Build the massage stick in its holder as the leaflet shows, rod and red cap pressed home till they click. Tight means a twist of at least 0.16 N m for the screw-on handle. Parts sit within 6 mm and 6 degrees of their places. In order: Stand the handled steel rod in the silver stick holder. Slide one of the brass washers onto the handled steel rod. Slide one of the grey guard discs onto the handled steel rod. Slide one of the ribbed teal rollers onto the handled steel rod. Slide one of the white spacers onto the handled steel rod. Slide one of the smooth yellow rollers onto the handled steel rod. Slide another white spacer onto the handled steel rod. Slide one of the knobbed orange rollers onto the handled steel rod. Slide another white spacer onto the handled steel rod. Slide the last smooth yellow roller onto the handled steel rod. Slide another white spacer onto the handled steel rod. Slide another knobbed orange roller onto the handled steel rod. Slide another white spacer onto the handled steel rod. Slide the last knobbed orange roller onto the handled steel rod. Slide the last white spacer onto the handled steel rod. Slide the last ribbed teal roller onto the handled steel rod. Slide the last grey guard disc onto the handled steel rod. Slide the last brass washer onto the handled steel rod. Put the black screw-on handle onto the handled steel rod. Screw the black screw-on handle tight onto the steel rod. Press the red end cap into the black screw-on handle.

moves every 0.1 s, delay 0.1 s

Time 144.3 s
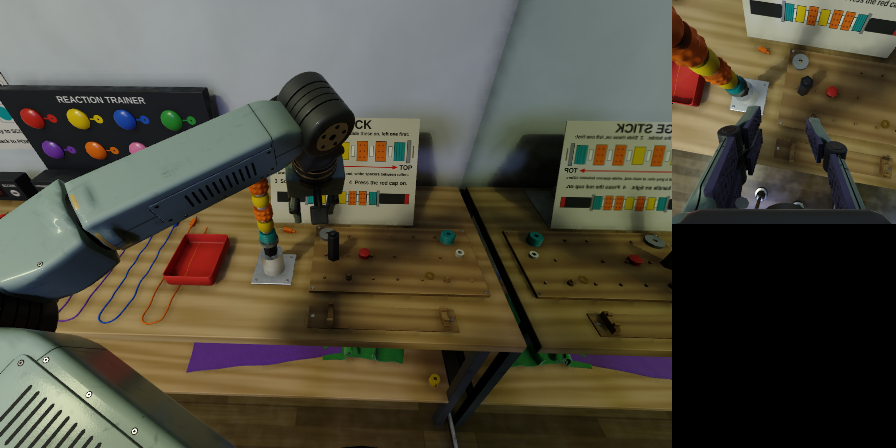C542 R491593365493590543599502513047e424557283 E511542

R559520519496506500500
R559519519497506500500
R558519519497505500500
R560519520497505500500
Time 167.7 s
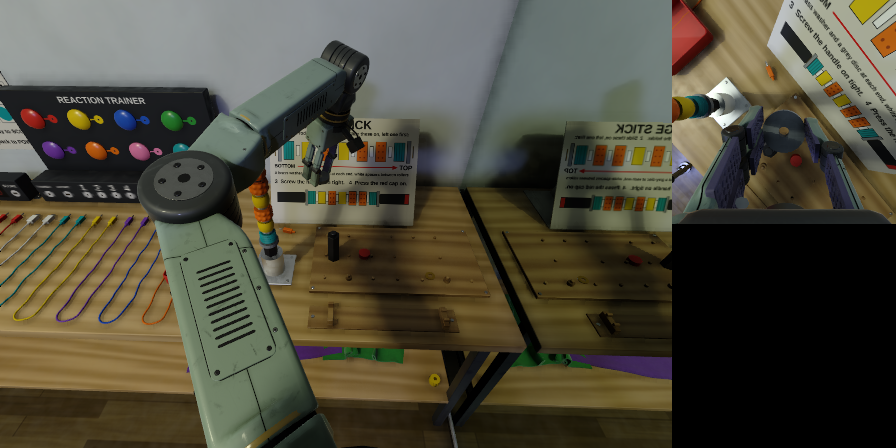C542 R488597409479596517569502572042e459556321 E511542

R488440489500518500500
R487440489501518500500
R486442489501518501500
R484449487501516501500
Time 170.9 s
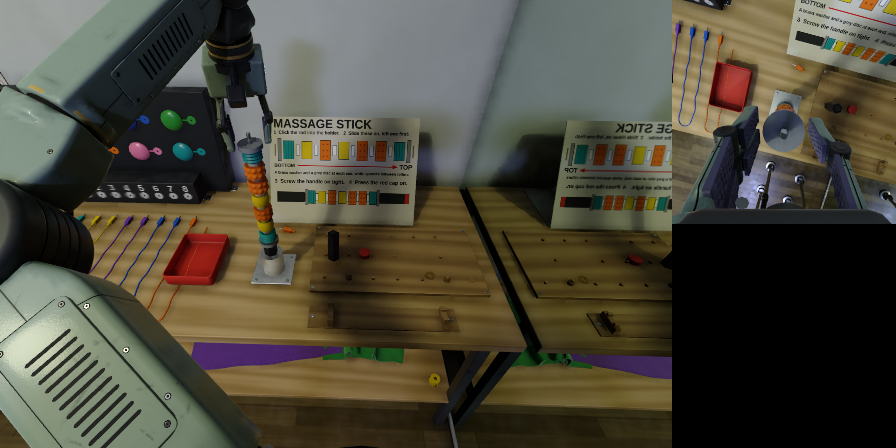C542 R459565383493597525597501522052e434545292 E511542

R508495466500499500500
R513498459500496500500e486501477
R518506463499491500500
R523519478498483499500
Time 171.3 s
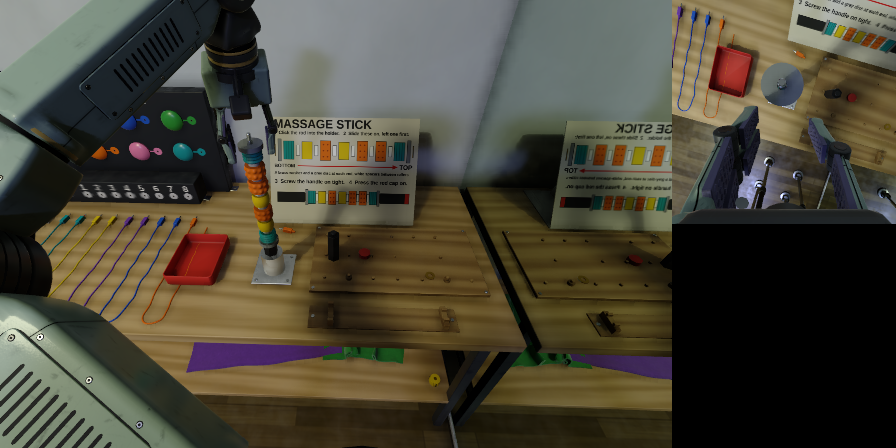C542 R464564370492596525597502526052e429545285 E511542

R527529492497475498500
R530534499497472498500
R530533501497473498500
R531531503498473497500
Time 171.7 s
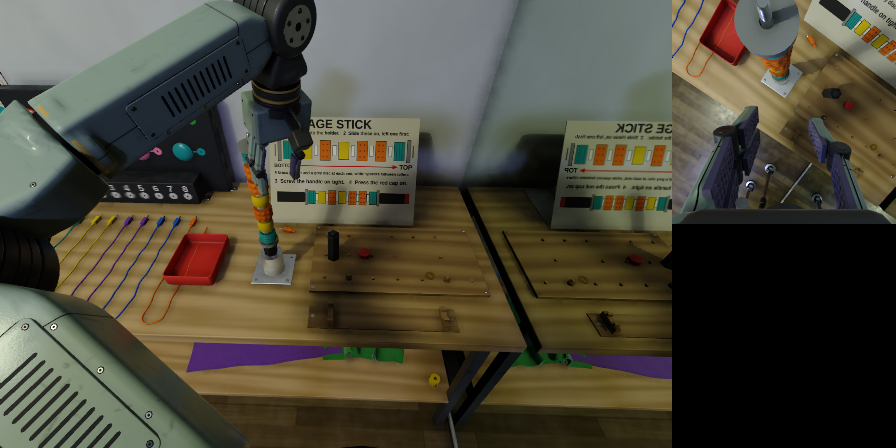C542 R475576366486597518581501558052e430544286 E511542

R533529504499472497500
R534527505500472497500
R537527506501471497500
R537525507501472497500
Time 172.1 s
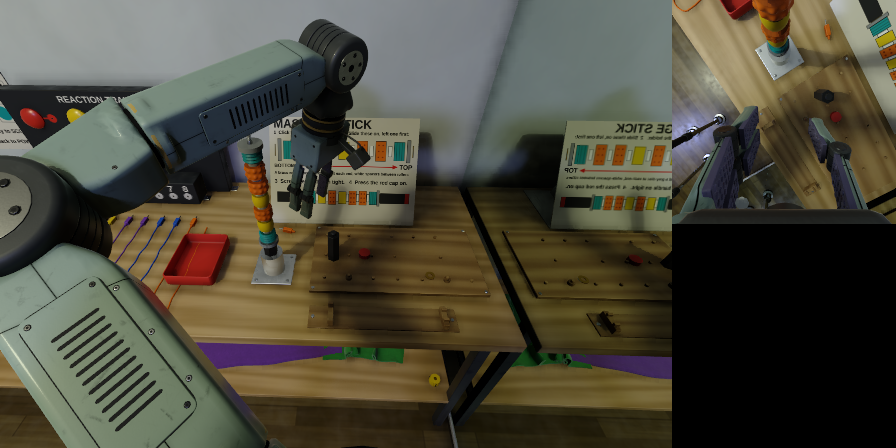C542 R490589368484598510550499587052e437544296 E511542

R536525507501473496500
R536525507502472496500
R537526506502472497500
R537525506501473497500
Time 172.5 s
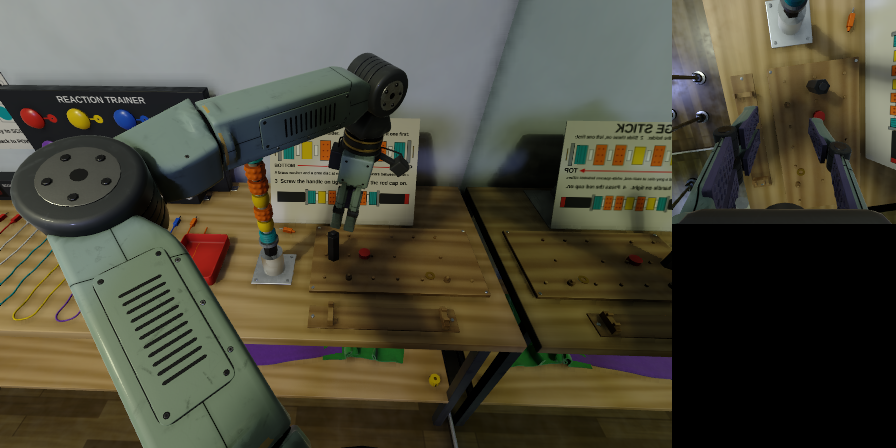C542 R505600371485599505511496599052e446545307 E511542

R537525507501472496500
R536525507502472496500
R536525507502473497500
R536524506501473497500
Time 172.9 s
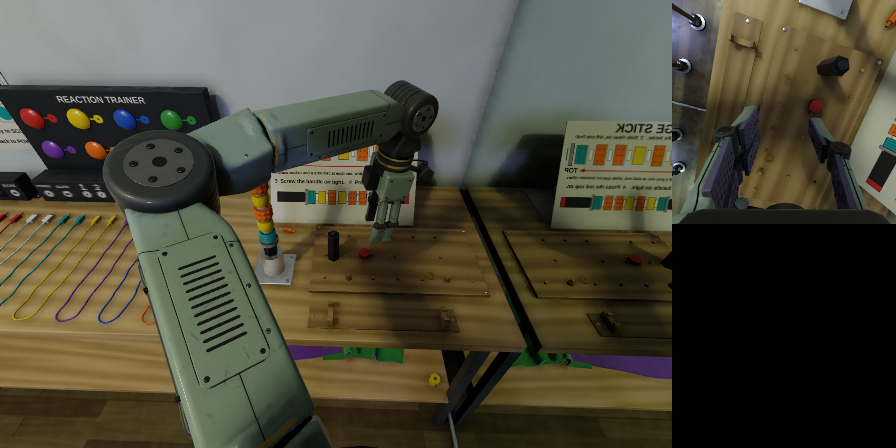C542 R521611374488599501469495595052e456548317 E511542

R537525506501472496500
R537526507502472496500
R536525507502473497500
R537525507502472497500
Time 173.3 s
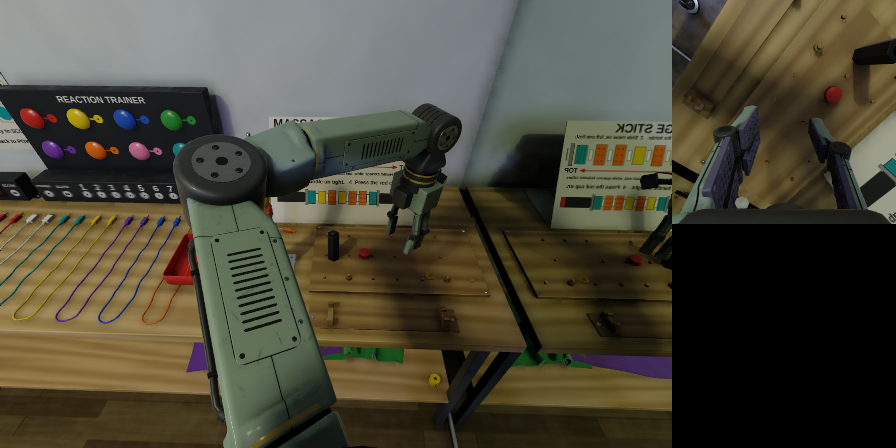C542 R537622377493600499433496574052e467553325 E511542

R536525507502472497500
R537527507502469496500
R535527507502469496500
R530529505502477497500
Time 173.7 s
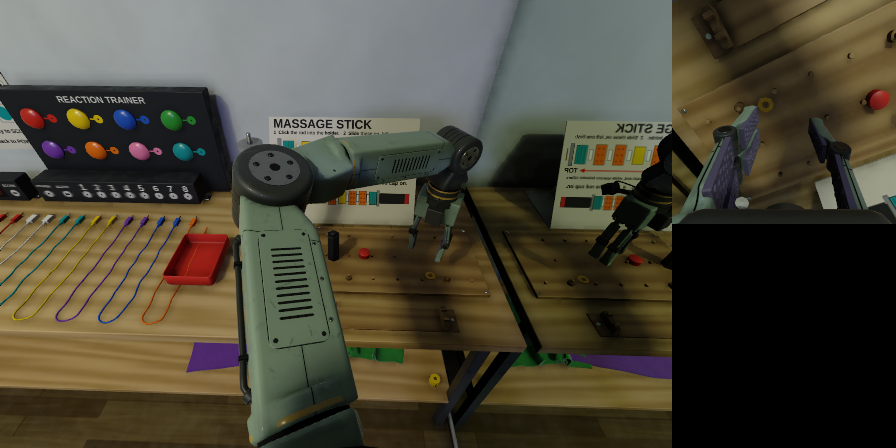C542 R553633380498600498408499539052e479559331 E511542

R524528504502486498500
R513518503
hold
R500500500500500500500
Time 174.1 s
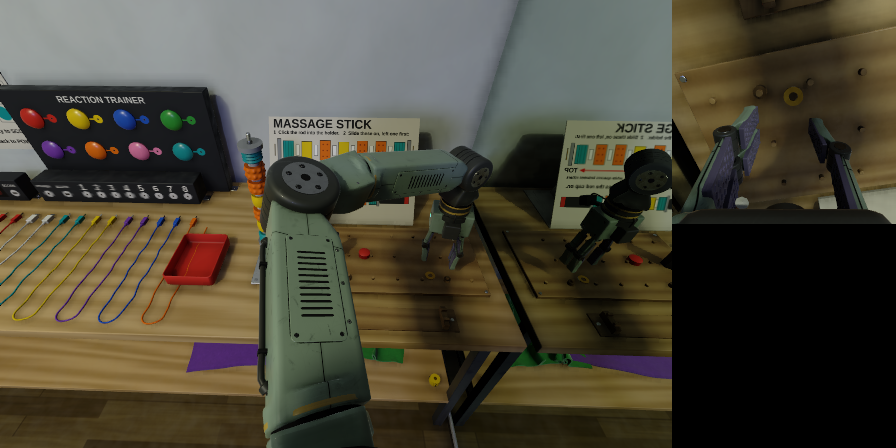C542 R561643382500600500402500522052e486565334 E511542

hold
hold
R498507501500491500460
R496514502501482500460
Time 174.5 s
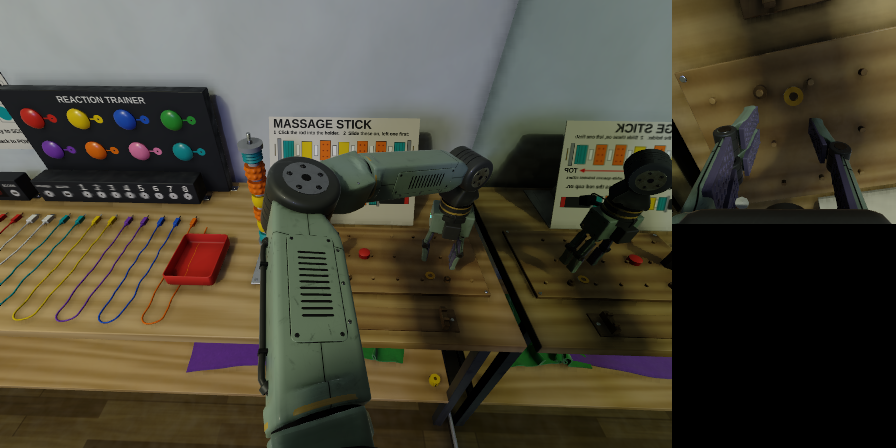C542 R561643382500600500402500520052e487565334 E511542

R497517502501485500460
R498516501500493500460
R500512500
R500509500
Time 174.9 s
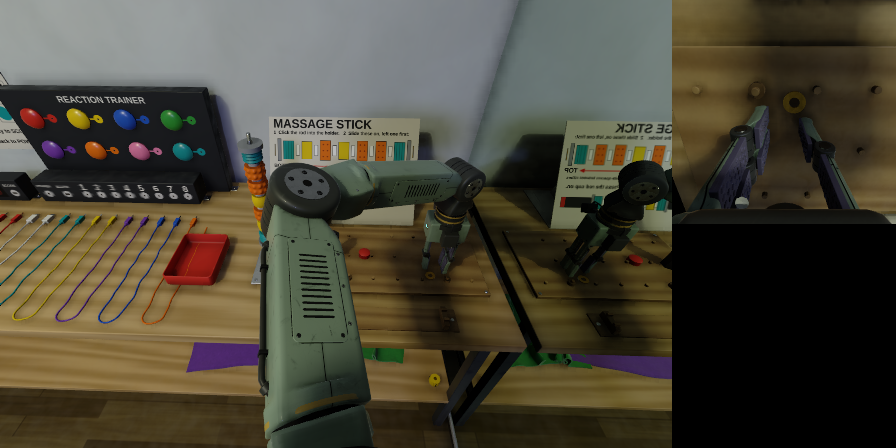C542 R560650383500600500400500502027e486568334 E511542

R500504500
hold
hold
R497501498500498500500
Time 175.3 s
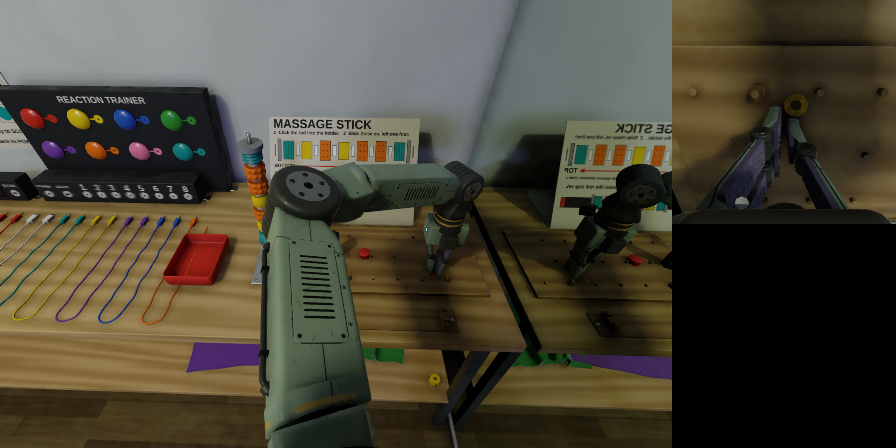C542 R560651383500600500400500502005e487569334 E511542

R495501495500497500500
R496501491500496500500
R498501488
R499501487500507500500
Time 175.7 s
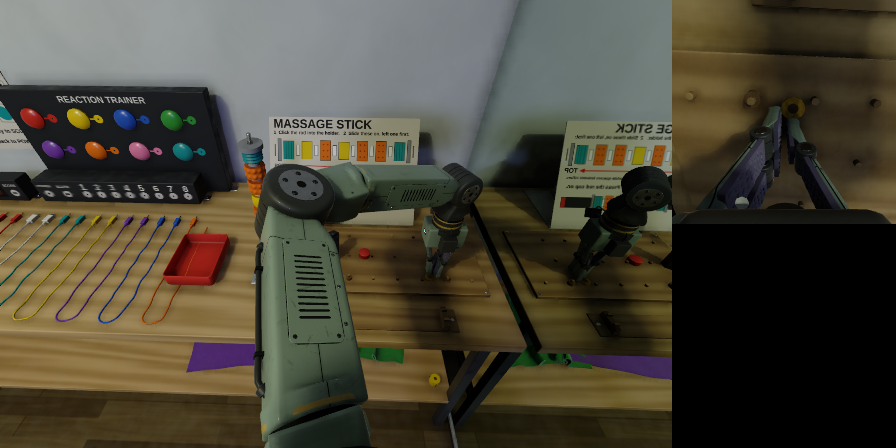C542 R559651380500600500400500498005e485568334 E511542

R499501488500517500500
R499501489499521500500
R498501489499522501500
R497501489500522500500
